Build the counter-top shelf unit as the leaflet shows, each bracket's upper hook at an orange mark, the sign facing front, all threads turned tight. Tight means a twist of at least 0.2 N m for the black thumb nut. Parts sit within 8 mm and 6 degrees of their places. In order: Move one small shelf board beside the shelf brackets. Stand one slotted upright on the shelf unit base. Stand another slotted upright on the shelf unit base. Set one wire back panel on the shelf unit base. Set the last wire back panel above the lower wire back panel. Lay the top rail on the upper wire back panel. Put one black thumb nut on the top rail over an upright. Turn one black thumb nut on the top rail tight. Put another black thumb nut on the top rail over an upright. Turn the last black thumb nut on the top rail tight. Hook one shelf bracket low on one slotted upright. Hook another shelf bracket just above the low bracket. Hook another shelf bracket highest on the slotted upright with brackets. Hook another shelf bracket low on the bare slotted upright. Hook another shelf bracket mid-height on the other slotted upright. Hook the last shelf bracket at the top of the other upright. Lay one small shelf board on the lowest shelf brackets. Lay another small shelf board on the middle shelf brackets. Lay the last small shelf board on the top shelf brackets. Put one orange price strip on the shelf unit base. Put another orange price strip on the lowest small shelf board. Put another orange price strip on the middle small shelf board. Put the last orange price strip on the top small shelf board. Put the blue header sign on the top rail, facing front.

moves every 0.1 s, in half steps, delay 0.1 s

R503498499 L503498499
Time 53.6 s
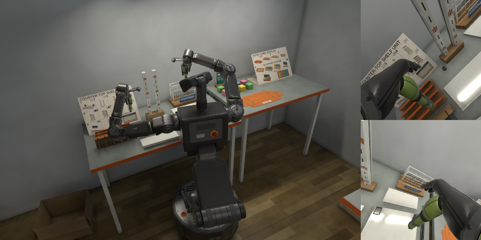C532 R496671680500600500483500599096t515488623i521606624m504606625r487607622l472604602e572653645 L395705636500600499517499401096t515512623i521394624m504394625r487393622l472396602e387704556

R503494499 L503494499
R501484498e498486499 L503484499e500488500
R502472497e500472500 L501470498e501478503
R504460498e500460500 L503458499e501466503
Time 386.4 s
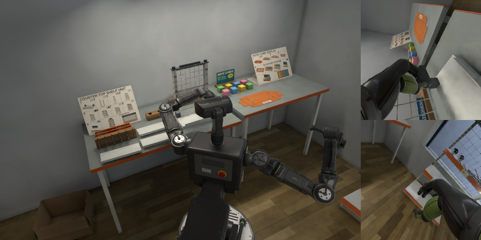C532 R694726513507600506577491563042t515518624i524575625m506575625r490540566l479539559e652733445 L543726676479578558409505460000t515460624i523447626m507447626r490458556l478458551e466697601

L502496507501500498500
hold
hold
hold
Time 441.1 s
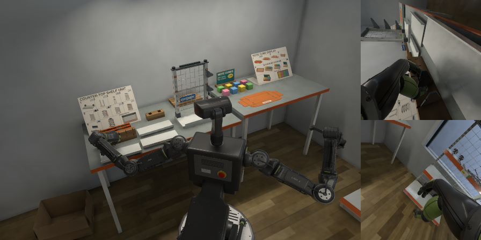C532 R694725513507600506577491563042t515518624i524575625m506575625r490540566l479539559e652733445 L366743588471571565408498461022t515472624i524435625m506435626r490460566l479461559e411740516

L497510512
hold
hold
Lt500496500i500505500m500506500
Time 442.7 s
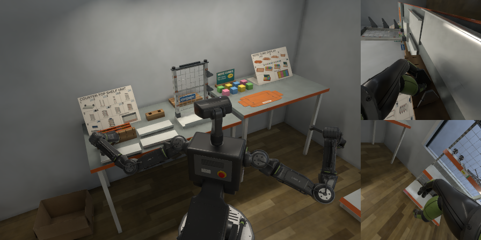C532 R694725513507600506577491563042t515518624i524575625m506575625r490540566l479539559e652733445 L366745590471571565408498461000t515463624i524449625m507448625r490460565l479461558e411740517

Li498506498m499506498r500500497
L502496501t501489497r500500497l501499498
L502488499l500500498
L504478493r500500497l500500498
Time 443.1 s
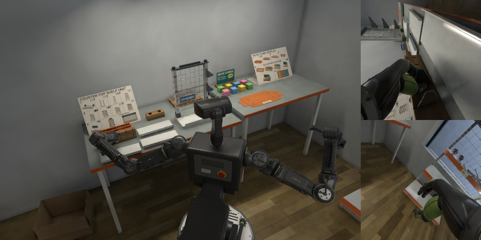C532 R694725513507600506577491563042t515518624i524575625m506575625r490540566l479539559e652733445 L366744590471571565408498461000t515463624i523449626m506449626r491460561l479460555e411740516

L510478478m500505497r500500497l500500498
L520482466
L533478472r499499498l500499498
L548470487
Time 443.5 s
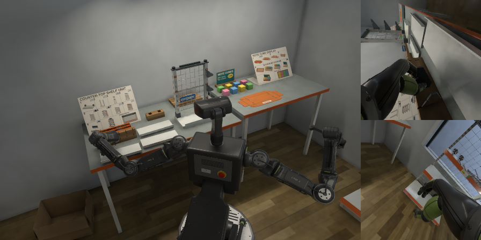C532 R694725513507600506577491563042t515518624i524575625m506575625r490540566l479539559e652733445 L371739584471571565408498461000t515462624i523449626m507449625r490460558l479460553e412741512

L569468512499500498500
L587470531r500499499l500499499
L594474542499502498500
L597478545497502495500
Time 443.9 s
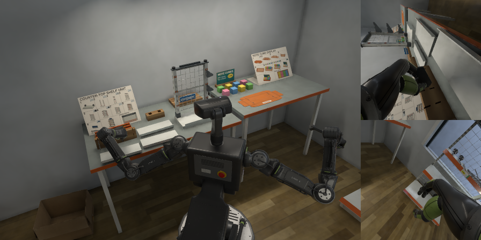C532 R694725513507600506577491563042t515518624i524575625m506575625r490540566l479539559e652733445 L389734590472572564408499461000t515462624i523449626m507449625r490459557l478459552e414744510

L597484547r500499499l500499499e505514512
L594488548499500496500e504512516
L593490552499500496500e499504518
L592490556e494496521
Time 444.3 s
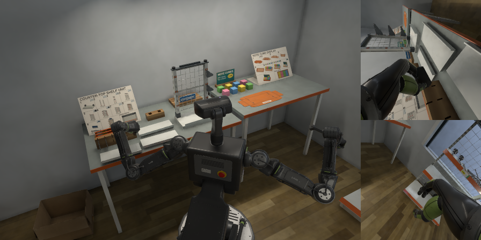C532 R694726513507600506577491563042t515518624i524575625m506575625r490540566l479539559e652733445 L410732601474573563408501461000t515462624i523449626m507449625r490458556l478458551e415746513

L592490558499502498500e490488528
L589490559497500495500e488480534
L589490561e486474540
L588490563499500496500e485470546
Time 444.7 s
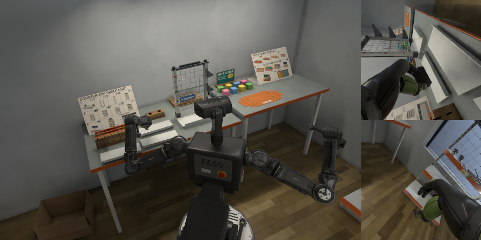C532 R694725513507600506577491563042t515518624i524575625m506575625r490540566l479539559e652733445 L429730613475575561408502460000t515462624i523449626m507449625r490458556l478458551e412742520

L586490562e484466547
L586490562499502498500e485458554
L588490563499502498500e488450563
L588490563499500498500
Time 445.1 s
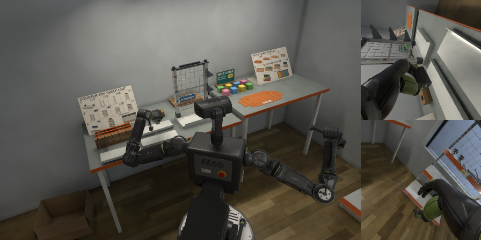C532 R694726513507600506577491563042t515518624i524575625m506575625r490540566l479539559e652733445 L446729624477576561408503461000t515462624i523449626m507449625r490458556l478458551e409733532

L586490562499500496500
L586490562499500496500
L586490562499500498500
L586490562499500498500
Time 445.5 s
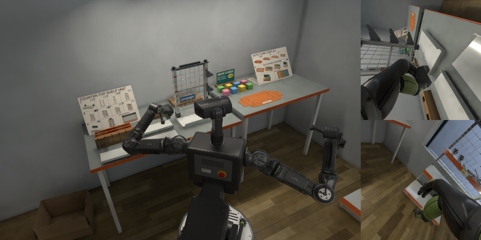C532 R694725513507600506577491563042t515518624i524575625m506575625r490540566l479539559e652733445 L468727639479578559408505461000t515462624i523449626m507449625r490458556l478458551e409719548

L586492562499500498500
L581490559
L565492548501500498500
L546494536
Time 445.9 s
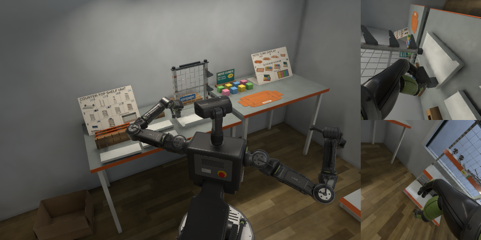C532 R694726513507600506577491563042t515518624i524575625m506575625r490540566l479539559e652733445 L482726648480579558408506461000t515462624i523449626m507449625r490458556l478458551e415706563

L523496521501500498500
hold
Li499505498m499506497r500499500
hold
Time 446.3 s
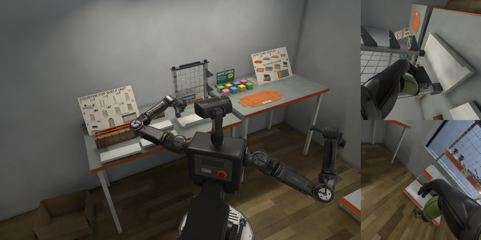C532 R694726513507600506577491563042t515518624i524575625m506575625r490540566l479539559e652733445 L485725651481579558408507461000t515462624i523449626m506449625r490458556l478458551e417704566

hold
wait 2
L498500501
hold
hold
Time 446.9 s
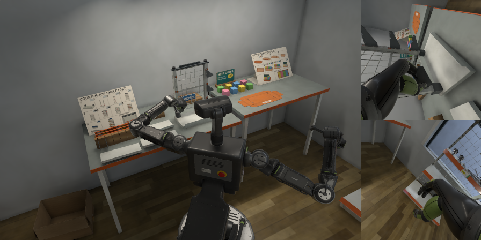C532 R694726513507600506577491563042t515518624i524575625m506575625r490540566l479539559e652733445 L485726651481579559408507461000t515462624i523449626m506449625r490457556l478458551e417705566

L499500502
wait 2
L502502507497504503500
L502504513492508506500e511482513
L501506517492508506500
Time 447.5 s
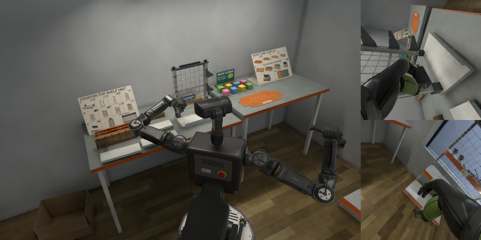C532 R694725513507600506577491563042t515518624i524575625m506575625r490540566l479539559e652733445 L485726652480580557407503463000t515462624i523449626m506449625r490457556l478458551e418703567

L499502518494506505500
hold
hold
hold
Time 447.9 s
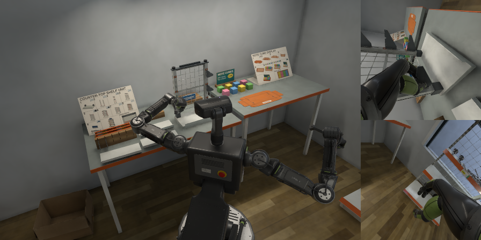C532 R694726513507600506577491563042t515518624i524575625m506575625r490540566l479539559e652733445 L485727654480581556406501466000t515462624i523449626m506449625r490457556l478458551e419701569

L499500502
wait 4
L499500504499502502500
L498500506
L498500508
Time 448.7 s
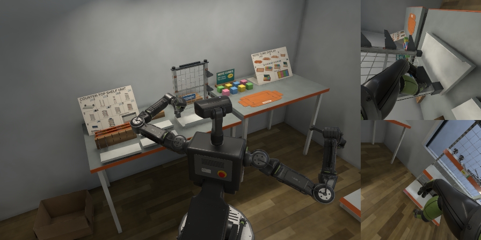C532 R694726513507600506577491563042t515518624i524575625m506575625r490540566l479539559e652733445 L485727655480581556406500466000t515462624i523449626m506449625r490457556l478458551e419701569

L500498506
L503498505
hold
L501500502
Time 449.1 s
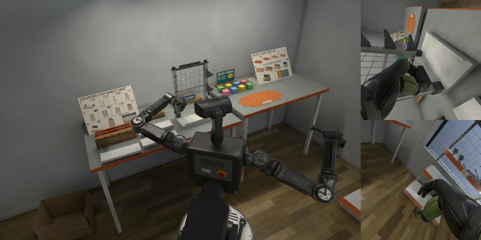C532 R694726513507600506577491563042t515518624i524575625m506575625r490540566l479539559e652733445 L485727656480581556406500466000t515462624i523448626m506449625r490457556l478458551e420701570

L498500501
L494500498
L492498498
hold
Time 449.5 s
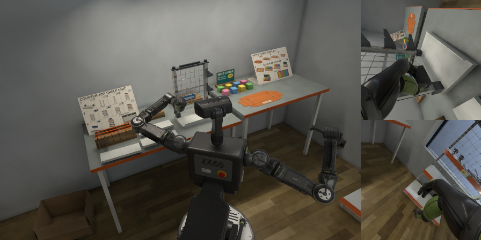C532 R694726513507600506577491563042t515518624i524575625m506575625r490540566l479539559e652733445 L484727655480581556406500466000t515462624i523448626m506449625r490457556l478458551e419701569

L499498502498500499500
L503498505
L505498506498500499500
hold
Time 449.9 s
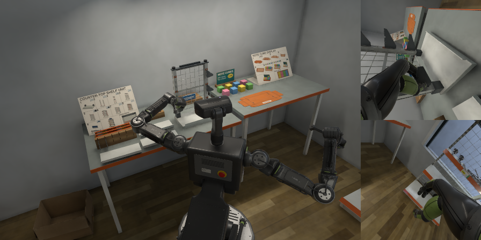C532 R694726513507600506577491563042t515518624i524575625m506575625r490540566l479539559e652733445 L485727656480581555406500466000t515462624i523448626m506449625r490457556l478458551e420701570

L499500502
L498500501504500501500
L498502501507500504500
L499504502507500504500
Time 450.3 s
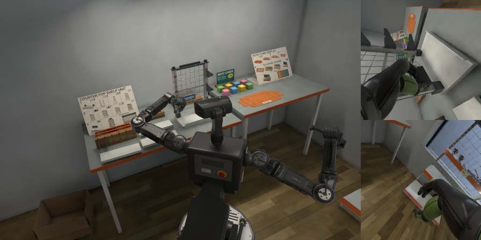C532 R694726513507600506577491563042t515518624i524575625m506575625r490540566l479539559e652733445 L484727656479580557406499467000t515462624i523448626m506449625r490457556l478458551e420701569

L501504504506500502500
L501502504504500501500
L499500502504500501500
L498500499
